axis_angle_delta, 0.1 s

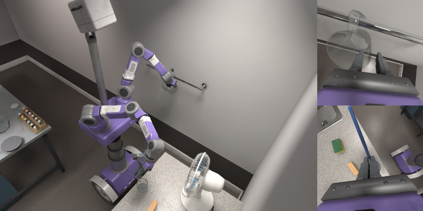R 535 -260 230, -19 -51 -84, -94 34 1, 7. L 210 561 235, -7 60 -79, 99 10 -1, 36. Camera 1015 -709 1378, -44 59 -68, 79 62 2

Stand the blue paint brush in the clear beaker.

right position: 0.0 0.0 0.0; gripper: 0.0
left position: 0.3 -1.9 2.4
